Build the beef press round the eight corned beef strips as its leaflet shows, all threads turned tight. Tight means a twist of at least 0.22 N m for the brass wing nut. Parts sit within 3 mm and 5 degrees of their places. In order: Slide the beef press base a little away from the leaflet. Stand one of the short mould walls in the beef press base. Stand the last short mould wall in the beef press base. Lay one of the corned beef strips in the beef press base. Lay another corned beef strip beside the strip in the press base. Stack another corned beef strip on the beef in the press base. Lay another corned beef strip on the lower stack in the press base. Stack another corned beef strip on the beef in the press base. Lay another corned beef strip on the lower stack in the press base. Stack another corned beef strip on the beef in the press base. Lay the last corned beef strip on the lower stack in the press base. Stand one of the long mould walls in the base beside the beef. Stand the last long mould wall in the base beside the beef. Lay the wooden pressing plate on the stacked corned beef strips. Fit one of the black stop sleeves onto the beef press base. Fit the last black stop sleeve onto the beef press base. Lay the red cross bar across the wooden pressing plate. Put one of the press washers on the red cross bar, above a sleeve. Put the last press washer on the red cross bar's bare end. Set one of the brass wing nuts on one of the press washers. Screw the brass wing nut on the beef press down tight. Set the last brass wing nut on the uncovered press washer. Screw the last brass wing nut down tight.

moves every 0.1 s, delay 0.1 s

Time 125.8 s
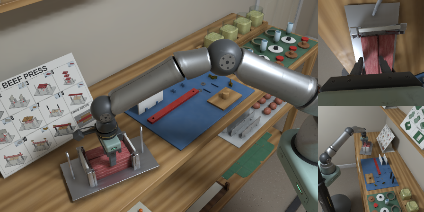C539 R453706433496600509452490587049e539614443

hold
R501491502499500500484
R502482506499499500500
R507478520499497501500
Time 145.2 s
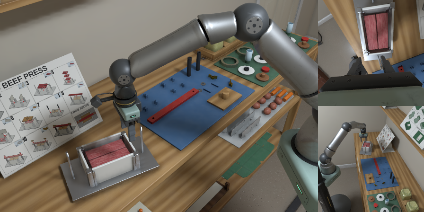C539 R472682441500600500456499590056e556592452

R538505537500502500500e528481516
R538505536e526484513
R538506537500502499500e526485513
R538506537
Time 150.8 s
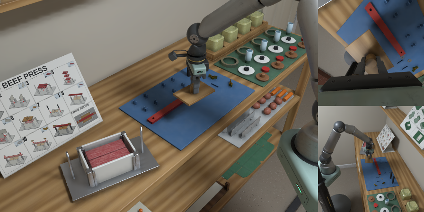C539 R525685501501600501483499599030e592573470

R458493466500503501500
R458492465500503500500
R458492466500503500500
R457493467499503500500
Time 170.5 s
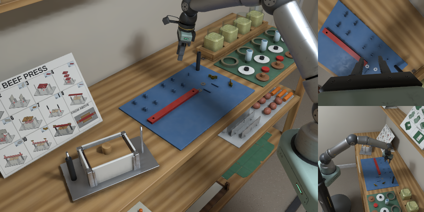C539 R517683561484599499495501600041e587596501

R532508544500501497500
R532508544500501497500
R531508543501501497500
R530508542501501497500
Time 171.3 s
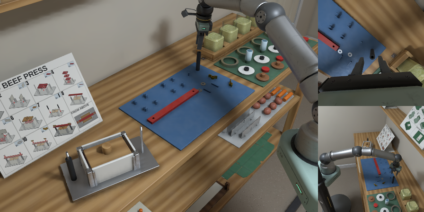C539 R540689595491600499498501600041e591618517

hold
hold
hold
R499509500
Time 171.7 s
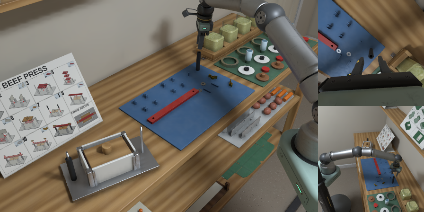C539 R541689595491600500498500600041e591619518

R499519500
R500528500500499500500
R501530499
R500525500
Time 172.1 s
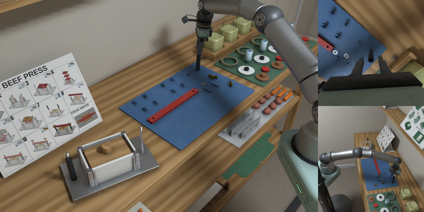C539 R540698595491600499497500600041e590622519

R500516500
R500507500
R500502500
hold
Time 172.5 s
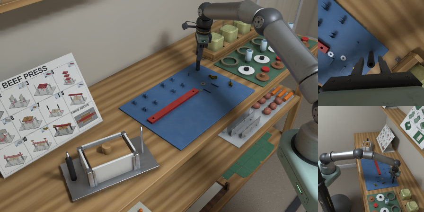C539 R540704595491600500497500600041e590624520

R500500500500500500460
R500499500500500500460
R500499500500500500460
R500500500500500500482
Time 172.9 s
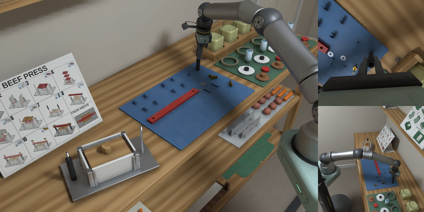C539 R540704595491600500497500600018e590624520

hold
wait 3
R500492500
R499482499
R497469494
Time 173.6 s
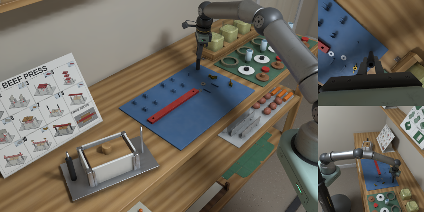C539 R540702595491600500497500600018e590624520

R494463487
R487467472500501500500
R481477459
R478484452e500461475
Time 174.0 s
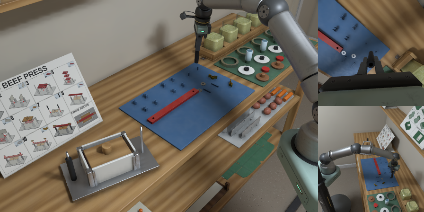C539 R536688586491600500498500600018e591612514

R478489450e499467475
R478492450e497471474
R477492450500501500500e495474474
R477492451
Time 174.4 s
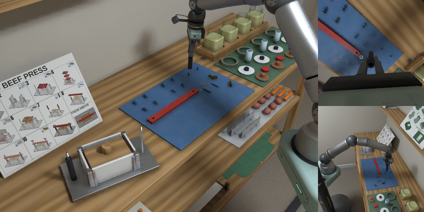C539 R527683564491600500498499600018e590597503

R478492450
R478493450
R477493450499501500500
R477492450
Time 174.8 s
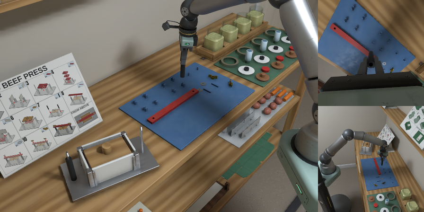C539 R517680542491600501499499600018e588587491

R478492451
R478492451
R477493450500501499500
R477493450
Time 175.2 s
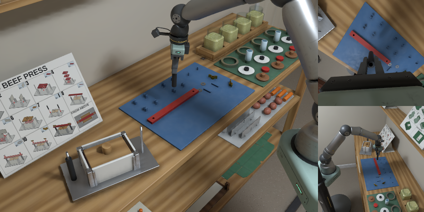C539 R507677520491600500500500600018e585581480

R477492450
R478492450
R477492450e493496484
R477493450
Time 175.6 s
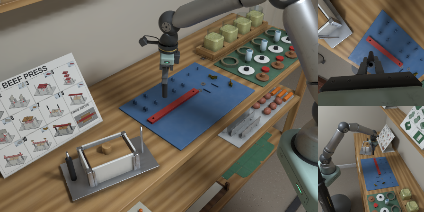C539 R498673497492600501501499600018e581578470

R477493451500501500500
R477492450
R477492450
R478493451499500501500
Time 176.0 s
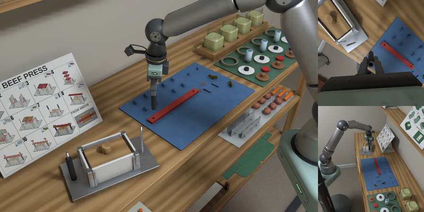C539 R488670475492600501502499600018e576578463

R478493452499501501500
R482494460
R486496471
R493498485
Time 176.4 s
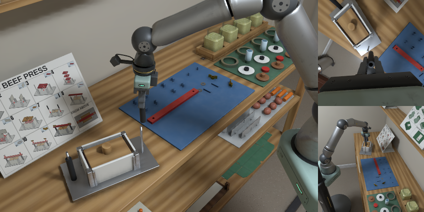C539 R479667456492600500503500600018e571579455

R498499495
hold
hold
hold
R501505500
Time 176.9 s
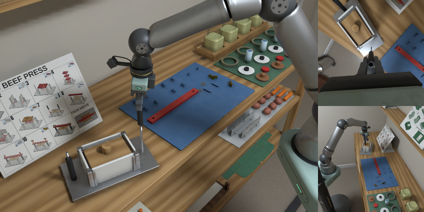C539 R478667454491600500503500600018e569580454

R501510501501501500500
R500513501
R500514500500500500500
R500514500
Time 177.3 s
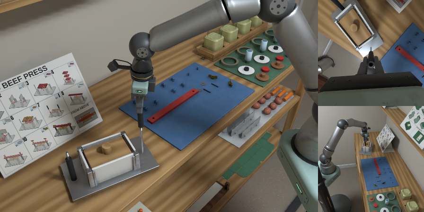C539 R479670454491600501504499600018e568581454

R500513500
R500509500
hold
hold
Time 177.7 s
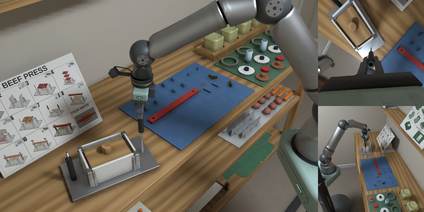C539 R479676454492600501503500600018e567582454

hold
R500510500
R500522500
R500533500
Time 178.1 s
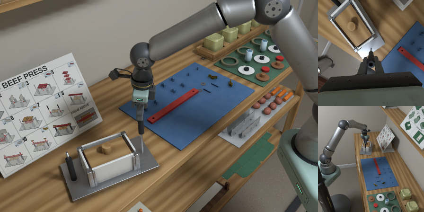C539 R479679454491600501504500600018e566582455

R500538500e487513506
R500540500e486515507
R500538500
R501529500
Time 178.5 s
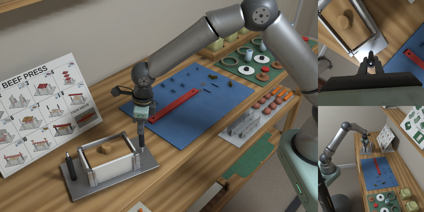C539 R478696454492600501504500600018e561588457

R500518500
R500508500
hold
hold
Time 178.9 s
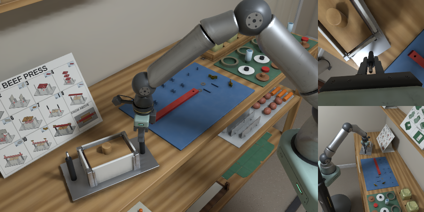C539 R478702454491600501504500600018e557592457

R500501500500500500511
hold
hold
hold
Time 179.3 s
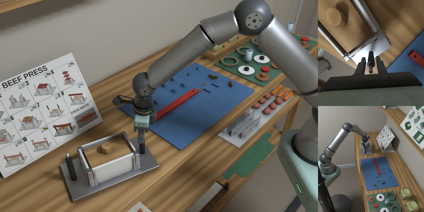C539 R479703454491600501504500600029e557592457

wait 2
R500492500
R500482500500499500518
R500468500500497499500
R500456500500495499500
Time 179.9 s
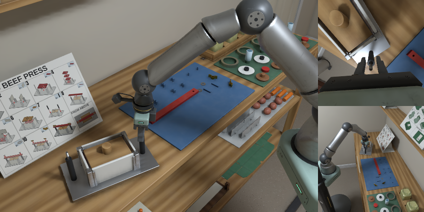C539 R479699454491600501503500600044e559590457

R501449502500493499500
R503448503500491499500
R503447506500489499500
R505448510500489498500
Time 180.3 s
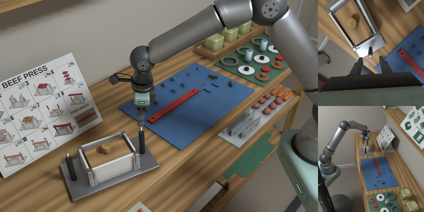C539 R479678454492600500492499600047e566583456

R509453518500489498500
R514464528500489499500
R519486537500489499500
R521506543500489498500
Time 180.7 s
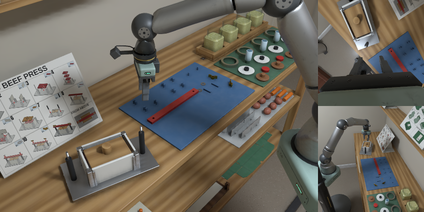C539 R483658462494600499475500597047e574578458

R522518545500490498500e511501521
R522521545501490499500
R523522545501489499500
R522523544500489499500
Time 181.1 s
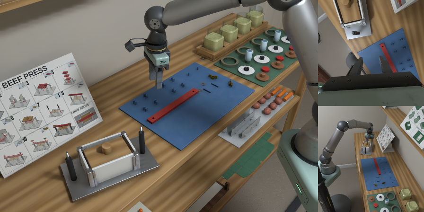C539 R492663482497600499460500592047e579578467

R522523545500489499500
R523522545501489499500
R522522544501489499500
R522522544501490499500
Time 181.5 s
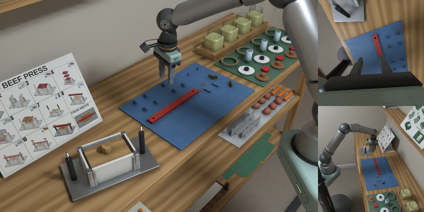C539 R502673502498600499445500583047e582580476

R522522544501490499500
R522521543501490499500
R518517536501491499500
R513513526501493500500
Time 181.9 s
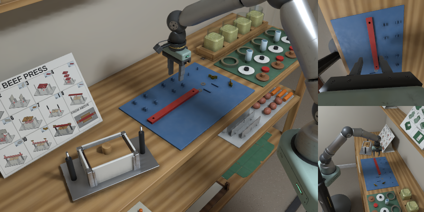C539 R512683521500600499432500573047e585585486

R506507513
R502502504
hold
hold
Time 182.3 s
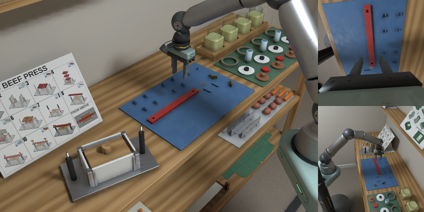C539 R515686529500600500428500569047e586587489

hold
R497507496e498504504
R493516493
R491528491
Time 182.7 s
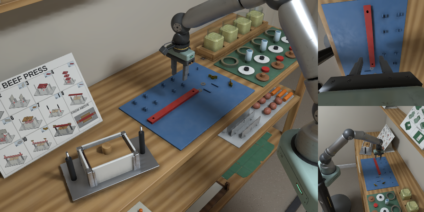C539 R514688527500600500428500569047e585587490

R490537489
R491541490
R494540494500500500500
R498533497
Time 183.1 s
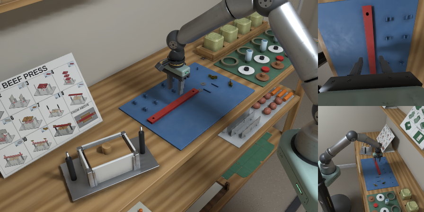C539 R510705523500600500428500569047e579594492

R499523499
R500512500
hold
hold
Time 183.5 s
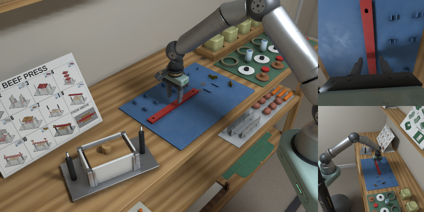C539 R510713523500600500428500569047e575599495

hold
R500510500
R500519500
R500520500
R500515500
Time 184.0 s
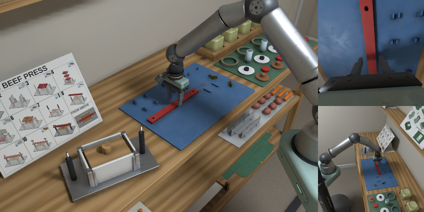C539 R510717523500600500428500569047e574601495

R500508500
hold
R500500500
R500500500500500500460
